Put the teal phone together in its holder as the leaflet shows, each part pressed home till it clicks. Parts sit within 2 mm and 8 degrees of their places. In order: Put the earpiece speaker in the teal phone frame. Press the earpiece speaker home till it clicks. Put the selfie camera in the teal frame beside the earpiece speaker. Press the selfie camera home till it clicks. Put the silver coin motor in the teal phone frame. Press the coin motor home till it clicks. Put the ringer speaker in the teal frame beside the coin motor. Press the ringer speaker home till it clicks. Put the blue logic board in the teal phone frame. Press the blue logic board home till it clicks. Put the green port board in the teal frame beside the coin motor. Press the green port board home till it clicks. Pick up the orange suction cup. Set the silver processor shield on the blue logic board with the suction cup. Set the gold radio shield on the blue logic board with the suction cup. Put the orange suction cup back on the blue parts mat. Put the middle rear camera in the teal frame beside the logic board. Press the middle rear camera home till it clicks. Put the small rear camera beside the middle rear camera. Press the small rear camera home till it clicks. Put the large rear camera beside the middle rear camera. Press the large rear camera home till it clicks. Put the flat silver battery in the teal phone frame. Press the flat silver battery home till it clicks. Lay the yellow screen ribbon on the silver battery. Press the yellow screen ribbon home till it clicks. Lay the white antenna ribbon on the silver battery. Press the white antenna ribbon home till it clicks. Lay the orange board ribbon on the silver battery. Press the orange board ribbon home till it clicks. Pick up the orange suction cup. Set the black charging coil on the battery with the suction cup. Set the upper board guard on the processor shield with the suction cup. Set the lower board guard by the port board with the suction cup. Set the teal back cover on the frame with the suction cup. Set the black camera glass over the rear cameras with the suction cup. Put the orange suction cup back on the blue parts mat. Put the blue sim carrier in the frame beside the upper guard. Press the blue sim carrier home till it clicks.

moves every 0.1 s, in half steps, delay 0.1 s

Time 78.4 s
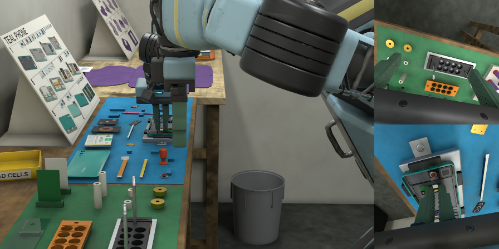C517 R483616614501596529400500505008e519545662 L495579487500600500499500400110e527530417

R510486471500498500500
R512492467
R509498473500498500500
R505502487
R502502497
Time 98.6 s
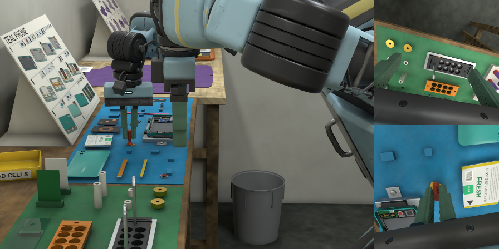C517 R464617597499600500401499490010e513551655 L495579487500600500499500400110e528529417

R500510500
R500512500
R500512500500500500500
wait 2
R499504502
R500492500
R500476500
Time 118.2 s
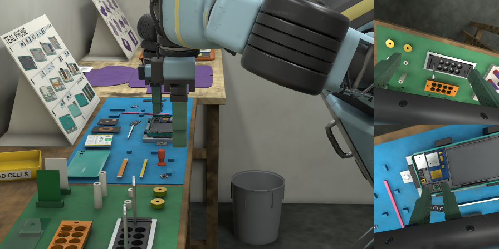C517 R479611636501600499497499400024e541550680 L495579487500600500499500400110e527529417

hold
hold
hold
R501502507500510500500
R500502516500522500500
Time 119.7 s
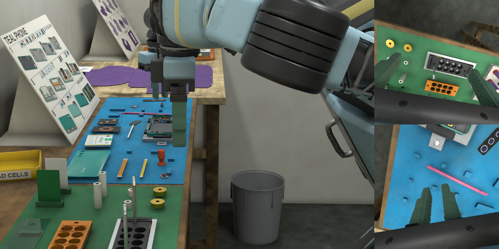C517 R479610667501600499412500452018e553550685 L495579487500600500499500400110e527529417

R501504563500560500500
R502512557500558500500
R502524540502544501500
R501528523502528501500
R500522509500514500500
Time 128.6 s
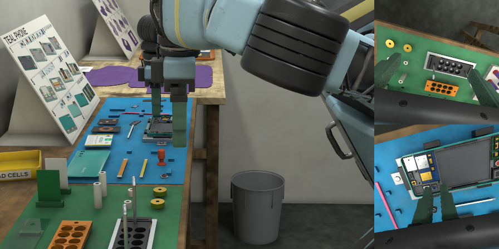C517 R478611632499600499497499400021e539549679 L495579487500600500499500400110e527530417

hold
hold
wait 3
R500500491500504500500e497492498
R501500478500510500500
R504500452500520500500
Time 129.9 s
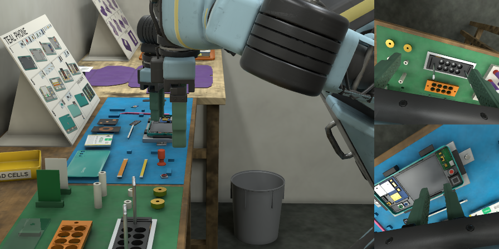C517 R480610615500600499471499404024e528547671 L495579487500600500499500400110e527530417

R510500402500542500500
R511502400498542499500
R511502400498542499500
R508498401499542502500
R508500401499542502500e452492419
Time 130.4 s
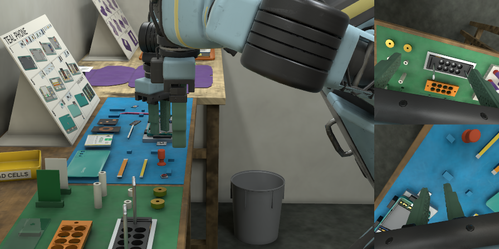C517 R483610585501600500434500425024e513545655 L495579487500600500499500400110e527529417

R511500400500544500500
R513500401500544500500
R508498401497542501500
R509512408498538499500
R509520420500534500500
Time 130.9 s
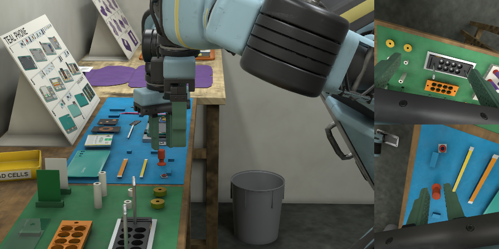C517 R486610558500600500410500457024e501545632 L495579487500600500499500400110e527530417

R506526446499524502500
R502528471499512502500
R500524491
R501514498
hold
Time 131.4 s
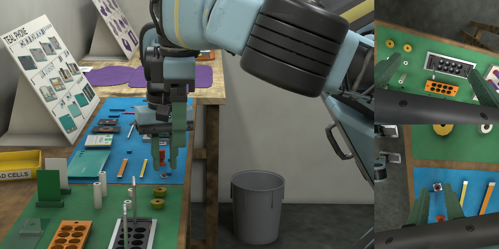C517 R487617545500600500403500475024e498548620 L495579487500600500499500400110e527530417

hold
hold
R497508501 Le500492500
R496518502498502499500
R498520503
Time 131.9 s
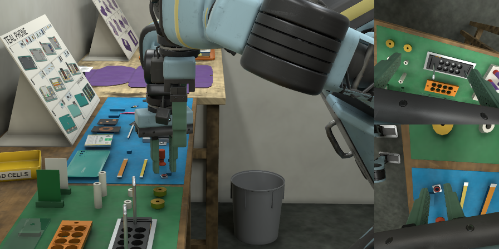C517 R487618545500600499403500475024e498549620 L495579487500600500499500400110e527529417

R500518504
R499512502
R499514502
hold
R499514502500500500497
R499514502499500502496
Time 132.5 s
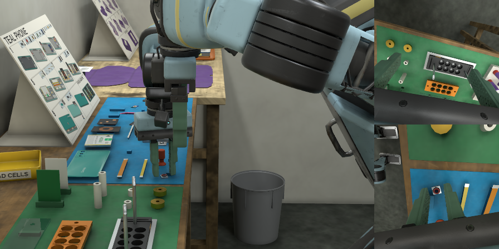C517 R487620545501600499403501476024e498550620 L496579487500600500499500400110e527529417

hold
R496514502499500502497
hold
R495514501499500502497
hold
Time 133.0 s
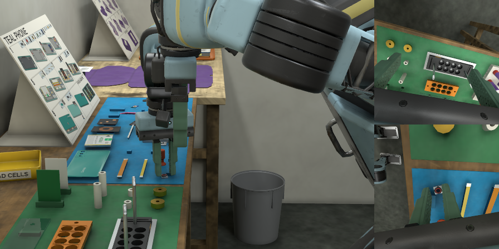C517 R487620546501600499403501476019e498550620 L496579487500600500499500400110e527529417

R493514501501500503497
hold
hold
hold
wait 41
R490514501499500502509
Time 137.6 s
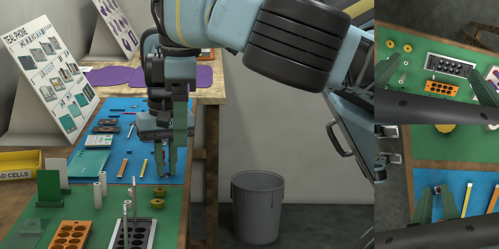C517 R488620546501600500403501476015e498550620 L496579487500600500499500400110e527529417

hold
hold
hold
R499510502
R499502502
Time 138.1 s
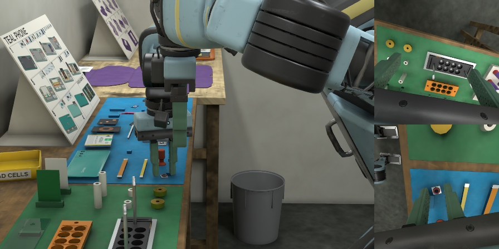C517 R487620545501600499403501476024e498550620 L496579487500600500499500400110e527529417

R499492502
R499480502
R502478501
hold
hold
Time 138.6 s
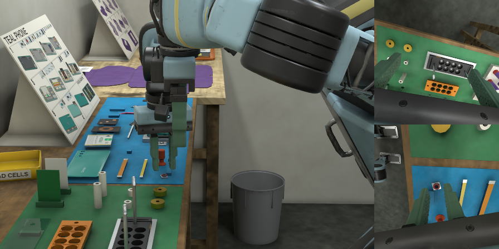C517 R487617546501600499403500476024e498548621 L495579487500600500499500400110e527529417

hold
R498512499
R498522499
R500524500
R500520500
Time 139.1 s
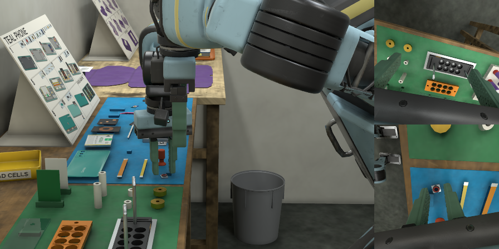C517 R487619546501600499403500476024e498549620 L495579487500600500499500400110e527529417

R500516500499498502500
R500518500
R500518500500500500500
R500518500500500500497
hold
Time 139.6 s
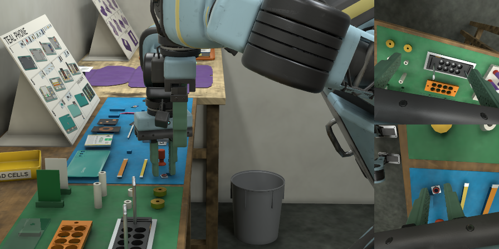C517 R487620546500600499403500475024e498550620 L496579487500600500499500400110e527529417

hold
R497518501499500502497
hold
R496518500499500502497
hold
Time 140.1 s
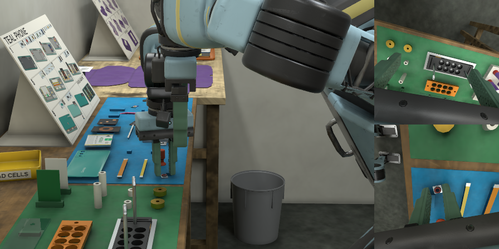C517 R487620546501600500403501475018e498550620 L496579487500600500499500400110e527529417

R494518499499502502497
hold
hold
hold
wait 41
R492518498496500502508
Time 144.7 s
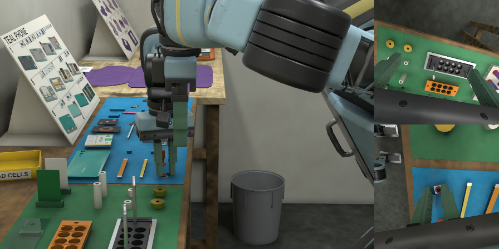C517 R488620546501600500403501475016e498550620 L496579487500600500499500400110e527529417

hold
hold
hold
R500514500
R500506500500500500500
R500496500
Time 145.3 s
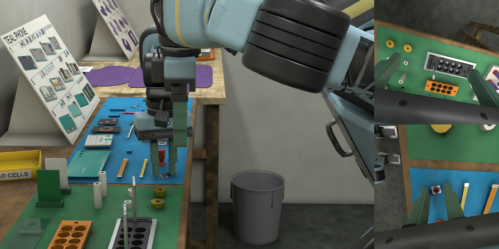C517 R487620546500600499403500475024e498550620 L496579487500600500499500400110e527529417

R500484500
R500480500
hold
hold
hold
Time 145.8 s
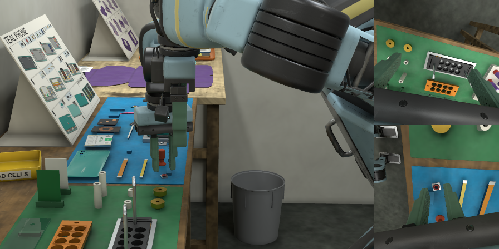C517 R487617546500600499403500475024e498548620 L495579487500600500499500400110e527529417

R502500497
R503502495
R504506493
R503510495
R502508497
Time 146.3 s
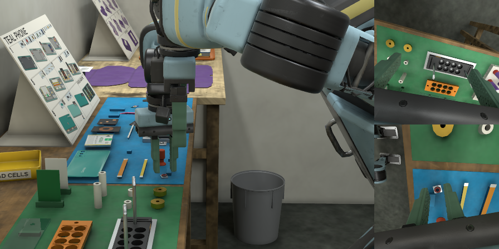C517 R487618545500600499403500475024e498549620 L495579487500600500499500400110e527529417

R499506497
hold
hold
hold
R499508502
R499514502
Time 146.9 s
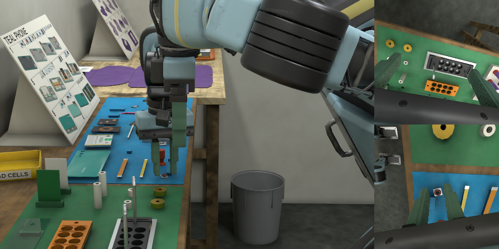C517 R487619544500600499403500475024e498549619 L495579487500600500499500400110e527529417

R500514500
R500510500
R500508500
hold
R500504500
R500504500500498500497
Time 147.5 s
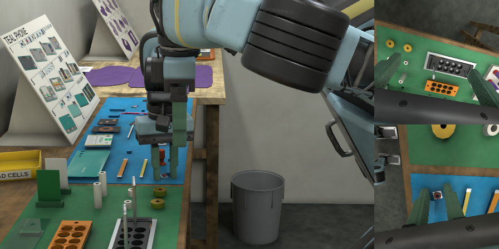C517 R487621544500600499403500475024e498551619 L495579487500600500499500400110e527529417

hold
R500504500500500500497
hold
R500504500500500500497
hold
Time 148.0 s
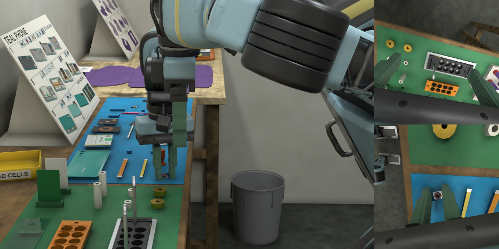C517 R487621544500600499403500475018e498551619 L495579487500600500499500400110e527529417

R500504500500500500497
hold
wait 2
R499496502
R499484506500498500500
R499464527500490500500
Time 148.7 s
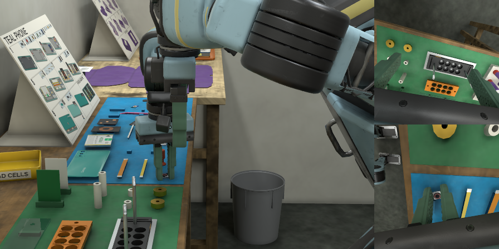C517 R487621544501600499403500475014e498551619 L495579487500600500499500400110e527529417

R497452554500480500500e511466553
R495458578500472500500e519466571
R493474593500464500500
R491488601500462500500
R492498603503462499500
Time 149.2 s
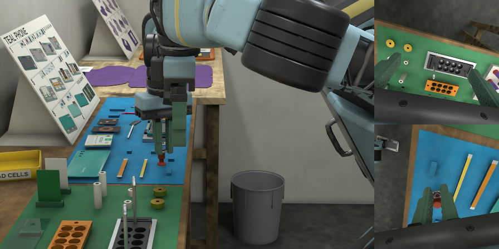C517 R486612560500600499411500455014e502544634 L495579487499600500499500400110e528529417

R492500603503460499500
R493500602500460500500
R493500602500460500500
R493500602501460498500e554500570
R494500603501462498500e557500565
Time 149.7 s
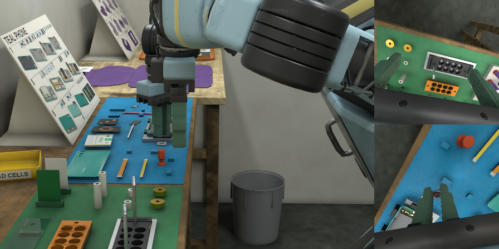C517 R484611588500600499433499426014e515546658 L495579487500600500499500400110e527529417

R494500603500462500500e563502563
R492500603500460500500e562502556
R492500603500460500500
R493502602503460499500
R494500600503462499500
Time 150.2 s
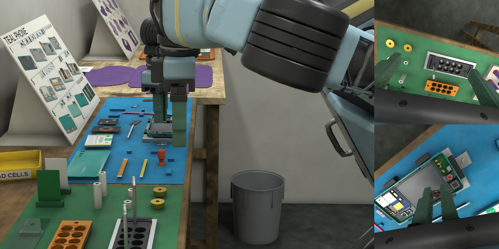C517 R482611616500600498464499407014e532547674 L495579487500600500499500400110e527529417

R494502596500464500500
R494504587500466500500
R498508561500476500500
R497512533500488500500
R498512512502494501500
